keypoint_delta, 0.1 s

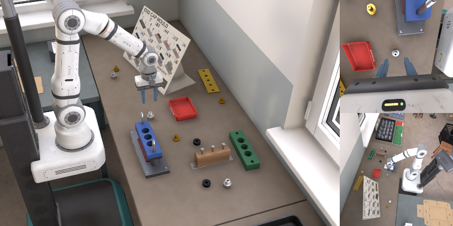R -94 1155 1452, -1 100 -1, -95 -1 -30, 43. Base. Camera 2015, 0 65 76, 100 0 0

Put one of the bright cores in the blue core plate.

R500536505500500502500501502 B500500500
